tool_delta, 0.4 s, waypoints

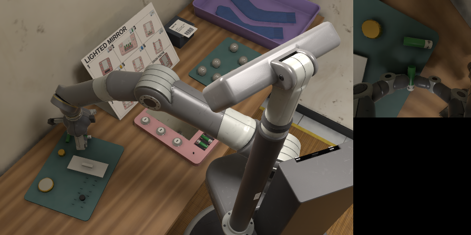R -366 1245 800, 0 99 10, -5 -10 99, 6, tips 0 -17 158, 30 111 167, 0 13 160, -30 112 167. Base. Camera 1270, 0 81 58, 100 0 0

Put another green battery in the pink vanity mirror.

R500506444500500500494t500504498i500489505m500495498r500490505
